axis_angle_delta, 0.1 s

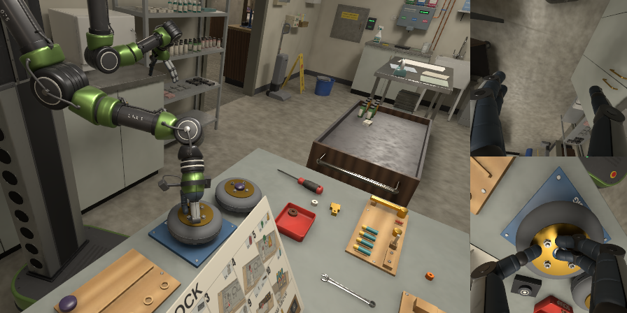R 617 -238 75, 0 0 -100, -52 85 0, 18, tips 0 -18 129, 12 17 130, -12 17 131. L 166 550 194, 4 13 -99, -98 17 -1, 126, tips 0 75 145, 12 -74 147, -12 -74 147. Base. Camera 816 -837 648, -14 85 -50, 97 23 12

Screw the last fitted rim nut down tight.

right position: 0.0 0.0 0.0; gripper: 1.2; thumb: 0.0 0.5 0.0; index: 0.0 -0.5 0.0; middle: 0.0 -0.5 -0.1
left position: 0.0 0.0 0.0
base: 0.0 0.0 0.0
